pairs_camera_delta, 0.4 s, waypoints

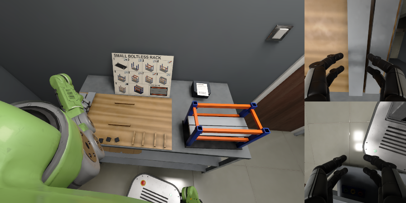R 250 660 891, 19 63 76, -98 9 17, 40, tips 18 -28 147, 18 28 147, -18 28 147, -18 -28 147. L -469 46 880, 0 58 81, -100 -7 5, 57, tips 19 37 146, 18 -37 146, -18 -37 146, -18 37 147. Base. Head 20 55. Camera 1625, 0 -57 -82

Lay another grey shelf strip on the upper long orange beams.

R: position x=+0 y=+0 z=+0 grip=+1 thumb thumb_x=+0 thumb_y=+0 thumb_z=+1 index index_x=+0 index_y=+0 index_z=+0 middle middle_x=+0 middle_y=+0 middle_z=+0 ring ring_x=+0 ring_y=+0 ring_z=+0 | L: position x=+2 y=+8 z=+23 rotation rx=+0.5 ry=-0.2 rz=+0.1 grip=+1 thumb thumb_x=+0 thumb_y=-1 thumb_z=+0 index index_x=+0 index_y=-1 index_z=+0 middle middle_x=+0 middle_y=+0 middle_z=+0 ring ring_x=+0 ring_y=+0 ring_z=+0 | base forward=+0 left=+0 turn_left=+0.0
